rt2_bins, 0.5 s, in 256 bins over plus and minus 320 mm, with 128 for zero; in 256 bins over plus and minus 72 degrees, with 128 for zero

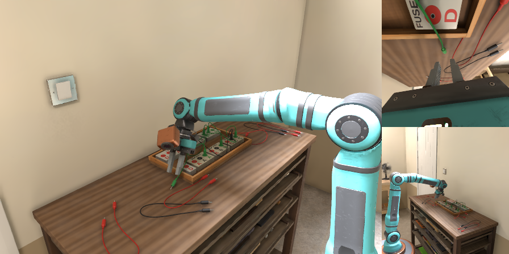R 594 282 66, -24 43 -87, -86 -50 -1, 24. Base. Camera -187 695 632, 77 -48 -41, -54 -84 -1

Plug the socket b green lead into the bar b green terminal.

0 127 128 113 128 129 129 199 128 128 128
